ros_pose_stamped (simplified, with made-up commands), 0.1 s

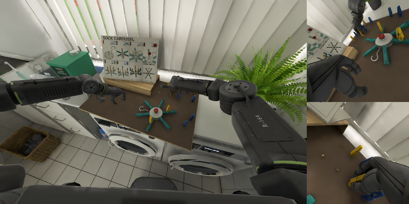R 688 -116 39, 0 -1 -100, 97 -25 1, 7, tips 12 29 104, 20 47 106, 5 49 105, -9 34 54, -18 33 48. L 525 221 124, 0 0 -100, -71 70 0, 36, tips 12 -15 104, 20 -63 105, 6 -64 105, -8 -34 55, -18 -33 50. Base. Head 2 49. Camera 133 4 583, 65 2 -76, 4 -100 0
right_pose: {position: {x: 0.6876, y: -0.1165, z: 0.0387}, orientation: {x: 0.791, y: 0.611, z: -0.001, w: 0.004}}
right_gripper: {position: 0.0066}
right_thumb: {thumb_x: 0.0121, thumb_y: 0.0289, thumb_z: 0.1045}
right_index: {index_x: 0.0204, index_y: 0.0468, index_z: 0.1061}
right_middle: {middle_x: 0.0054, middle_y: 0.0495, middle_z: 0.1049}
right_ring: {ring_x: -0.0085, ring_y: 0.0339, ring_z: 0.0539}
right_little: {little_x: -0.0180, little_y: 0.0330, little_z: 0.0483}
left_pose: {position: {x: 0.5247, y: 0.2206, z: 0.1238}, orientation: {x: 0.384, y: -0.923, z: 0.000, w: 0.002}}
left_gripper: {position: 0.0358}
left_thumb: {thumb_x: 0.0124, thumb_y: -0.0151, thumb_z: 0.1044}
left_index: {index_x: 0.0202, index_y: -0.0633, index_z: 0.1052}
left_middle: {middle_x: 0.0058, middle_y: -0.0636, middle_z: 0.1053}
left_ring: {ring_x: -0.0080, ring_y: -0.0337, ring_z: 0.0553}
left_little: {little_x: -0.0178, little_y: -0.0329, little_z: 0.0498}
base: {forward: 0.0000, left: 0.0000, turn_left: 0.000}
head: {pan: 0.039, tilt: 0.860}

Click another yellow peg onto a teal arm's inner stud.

right_pose: {position: {x: 0.6882, y: -0.1166, z: 0.0438}, orientation: {x: 0.791, y: 0.611, z: -0.001, w: 0.004}}
right_gripper: {position: 0.0000}
right_thumb: {thumb_x: 0.0146, thumb_y: 0.0438, thumb_z: 0.0990}
right_index: {index_x: 0.0180, index_y: 0.0382, index_z: 0.1027}
right_middle: {middle_x: 0.0046, middle_y: 0.0433, middle_z: 0.1021}
right_ring: {ring_x: -0.0085, ring_y: 0.0338, ring_z: 0.0520}
right_little: {little_x: -0.0170, little_y: 0.0330, little_z: 0.0463}
left_pose: {position: {x: 0.5248, y: 0.2208, z: 0.1238}, orientation: {x: 0.384, y: -0.923, z: 0.000, w: 0.002}}
left_gripper: {position: 0.0352}
left_thumb: {thumb_x: 0.0125, thumb_y: -0.0152, thumb_z: 0.1044}
left_middle: {middle_x: 0.0058, middle_y: -0.0633, middle_z: 0.1052}
left_ring: {ring_x: -0.0080, ring_y: -0.0337, ring_z: 0.0550}
left_little: {little_x: -0.0175, little_y: -0.0333, little_z: 0.0489}
base: {forward: 0.0001, left: 0.0002, turn_left: 0.000}
